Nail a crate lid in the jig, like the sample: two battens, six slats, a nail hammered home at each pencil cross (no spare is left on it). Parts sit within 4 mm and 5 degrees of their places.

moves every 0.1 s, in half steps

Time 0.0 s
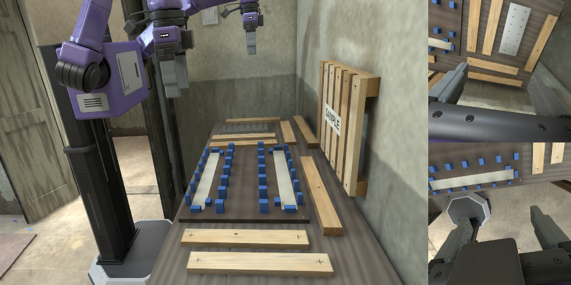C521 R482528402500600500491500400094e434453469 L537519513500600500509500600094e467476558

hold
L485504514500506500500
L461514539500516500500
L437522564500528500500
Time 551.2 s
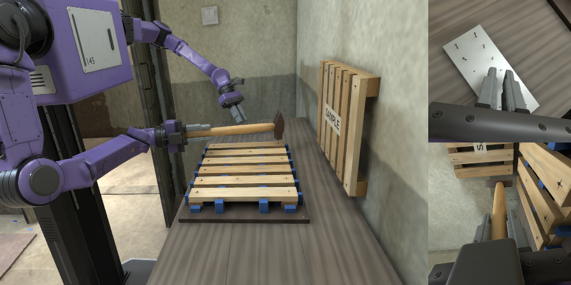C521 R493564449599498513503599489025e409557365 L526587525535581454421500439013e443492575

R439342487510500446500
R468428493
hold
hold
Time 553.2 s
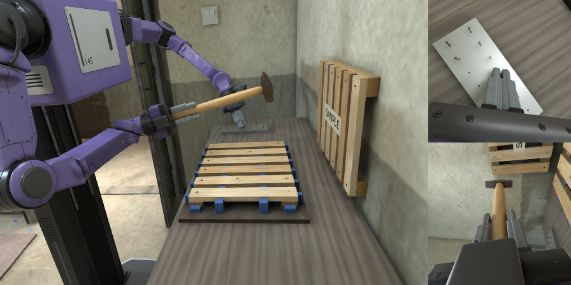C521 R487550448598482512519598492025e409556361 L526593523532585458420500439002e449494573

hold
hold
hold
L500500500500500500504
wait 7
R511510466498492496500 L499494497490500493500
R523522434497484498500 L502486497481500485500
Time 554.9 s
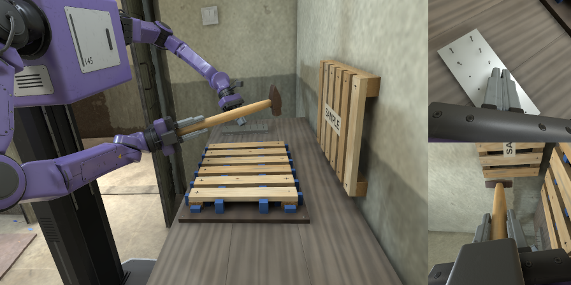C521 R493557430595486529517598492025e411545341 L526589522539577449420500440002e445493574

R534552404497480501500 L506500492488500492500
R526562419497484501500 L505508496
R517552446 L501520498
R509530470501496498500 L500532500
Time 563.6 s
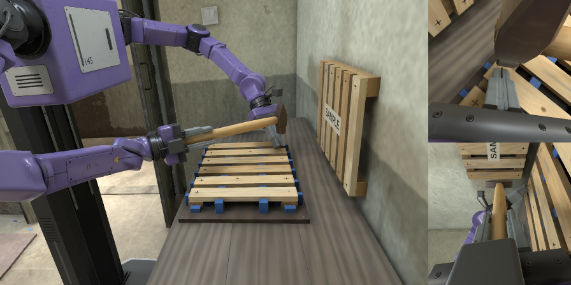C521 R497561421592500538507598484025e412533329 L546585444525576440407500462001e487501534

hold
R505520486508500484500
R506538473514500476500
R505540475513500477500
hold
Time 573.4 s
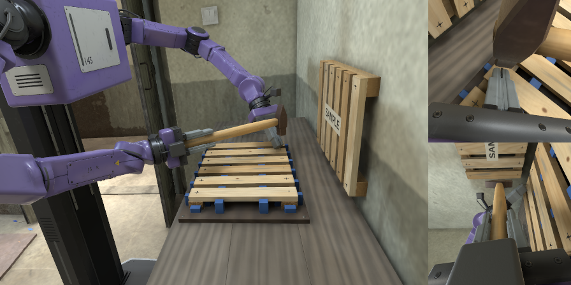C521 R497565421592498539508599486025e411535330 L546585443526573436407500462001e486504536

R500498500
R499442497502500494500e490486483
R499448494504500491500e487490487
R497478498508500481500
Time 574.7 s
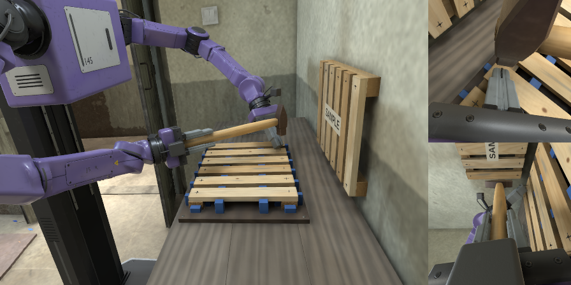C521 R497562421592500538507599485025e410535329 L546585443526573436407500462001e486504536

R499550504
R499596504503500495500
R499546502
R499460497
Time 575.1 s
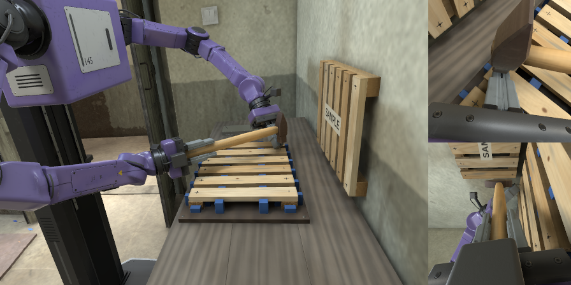C521 R497571421592496538510599486025e411538333 L546585443526573436407500462001e486504536

R498436496501500498500
R498456496505500489500
R498490499507500483500
hold
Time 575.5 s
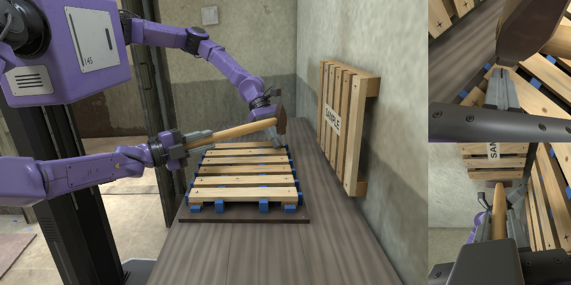C521 R497564421592495539511599487025e410536331 L546585443526573436407500462001e486504536

R500502500502500494500
hold
hold
R500496500
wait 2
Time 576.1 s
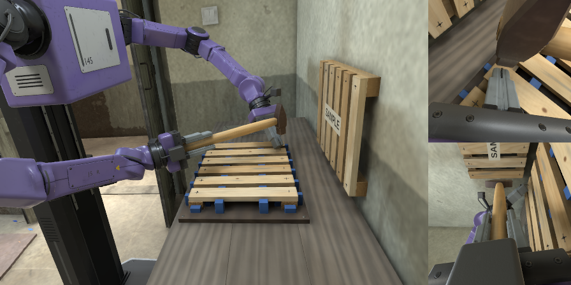C521 R497565421592494539512598487025e410536331 L546585443526573436407500462001e486504536

R503484499500500500500
R504472501497500505500
R503472502e494492491
R503488502e496500499
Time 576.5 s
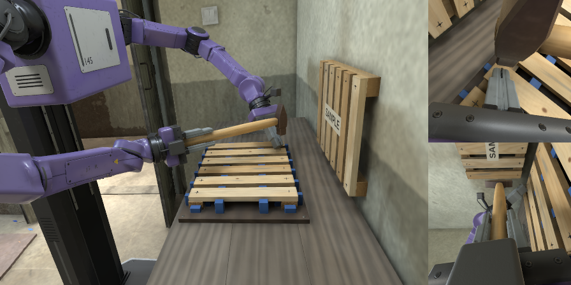C521 R497562421592500539507599484025e410534329 L546585443526573436407500462001e486504536

R499548504e496522519
R499592504e502534533
R499544504e500518514
R500462500e496488488
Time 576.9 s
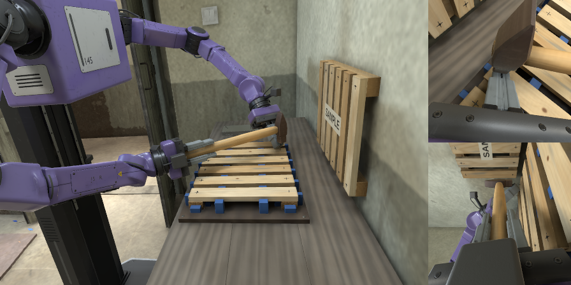C521 R497570421592497539509598485025e410538333 L546585443526573436407500462001e486504536

R501438496501500498500e494480481
R498458496505500486500e494492491
R498490496
hold
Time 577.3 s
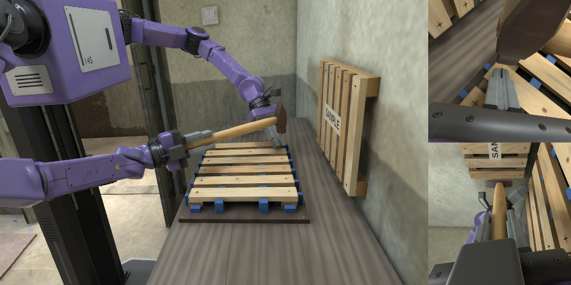C521 R497564421592494539512598486025e409536331 L546585443526573436407500462001e486504536

R500502500
R500498500503500495500
hold
hold
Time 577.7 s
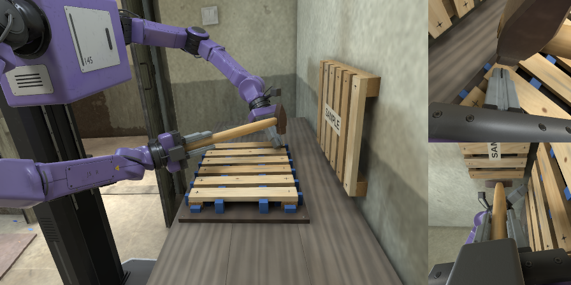C521 R497565421592494539512598487025e409536331 L546585443526573436407500462001e486504536

hold
R500496500502500494500
hold
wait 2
R503506488506500492500
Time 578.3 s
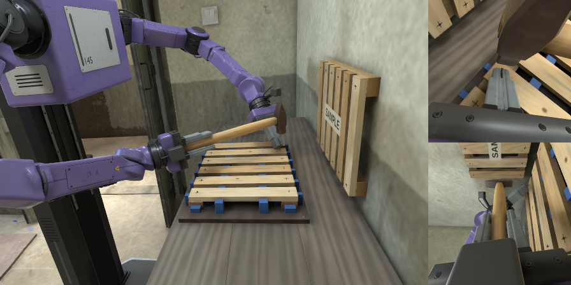C521 R497565421592494539513598486025e409536331 L546585443526573436407500462001e486504536

R507514476510500490500
R508516474510500490500
hold
hold
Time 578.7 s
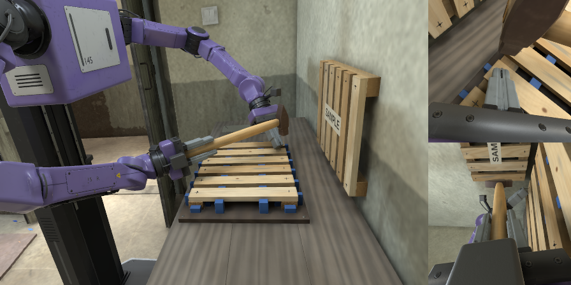C521 R497567417592490538515598490025e409536331 L546585443526573436407500462001e486504536

hold
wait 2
R495486514498500499500
R492478526496500502500
R492478526
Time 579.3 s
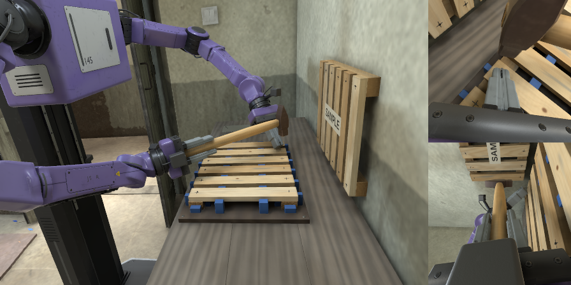C521 R497566419592492538513598488025e409536331 L546585443526573436407500462001e486504536

hold
hold
hold
hold
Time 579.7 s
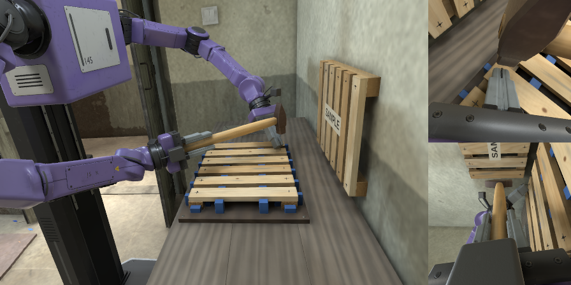C521 R496565421592494539512598488025e409536331 L546585443526573436407500462001e486504536

R503484502499500502500
R505472503495500507500
R506472502
R503488502
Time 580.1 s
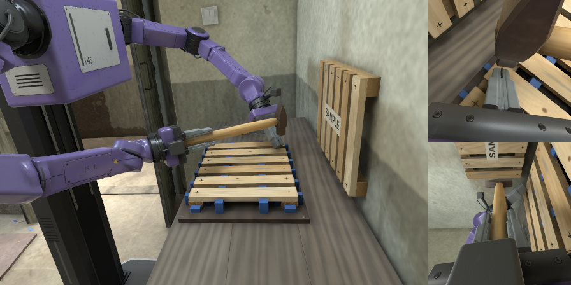C521 R497562421592500539507599485025e409535330 L546585443526573436407500462001e486504536

R501548503
R498592506
R499544502
R500460500
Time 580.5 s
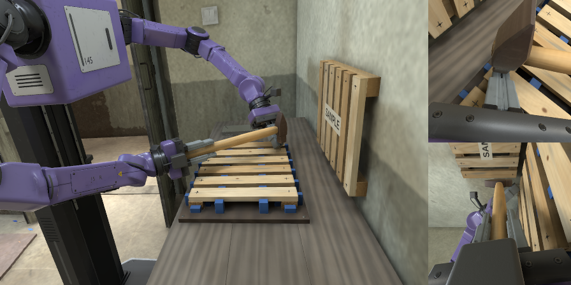C521 R497570421592497539509599486025e410538333 L546585443526573436407500462001e486504536

R499438494501500498500e489482480
R498458496506500487500
R498492496
hold
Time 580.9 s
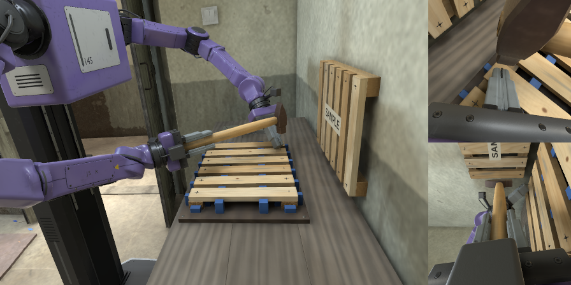C521 R497564421592494539512598487025e409536331 L546585443526573436407500462001e486504536

hold
R500498500502500494500
hold
hold
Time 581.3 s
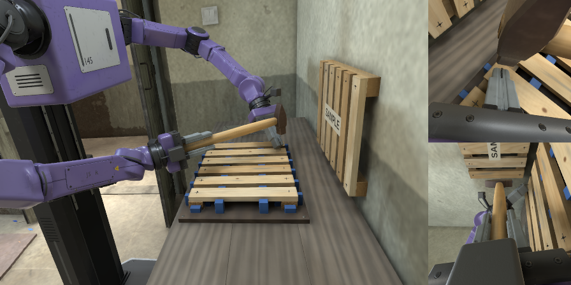C521 R496565421592494539512598487025e408536331 L546585443526573436407500462001e486504536

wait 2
R503482502500500500500
R505472503498500506500
R505472503498500506500
R502490501500500500500
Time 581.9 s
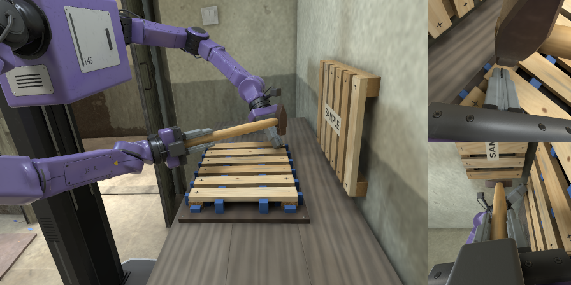C521 R497562421592499539507599485025e408535330 L546585443526573436407500462001e486504536

R499550504502500494500
R498596506
R498546503
R501460498
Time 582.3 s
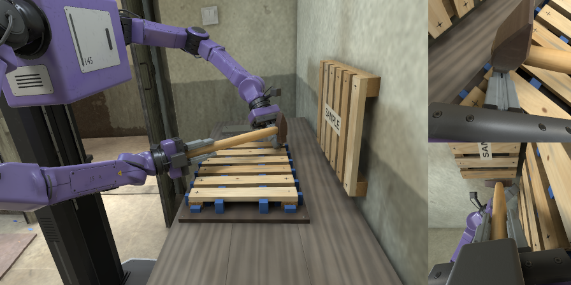C521 R497571421592496539510599486025e409539333 L546585443526573436407500462001e486504536

R499434494501500498500e490480479
R498456496505500489500e491492492
R497490498507500483500e494508505
hold
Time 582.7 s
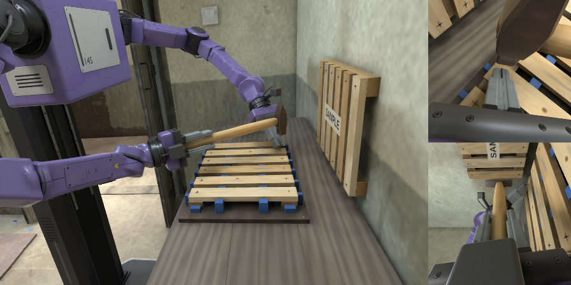C521 R497564421592495539511599487025e408536331 L546585443526573436407500462001e486504536

hold
hold
R500496500502500494500
hold
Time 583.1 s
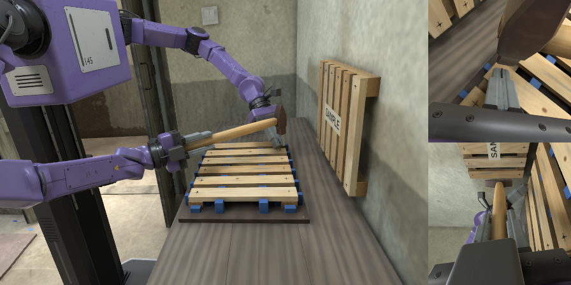C521 R496565421592494539512598487025e408537331 L546585443526573436407500462001e486504536

hold
hold
R496470517506508487500 L500506500500500500512
R492444533511514481500 L498502503
R486420549514520476500 L488480521
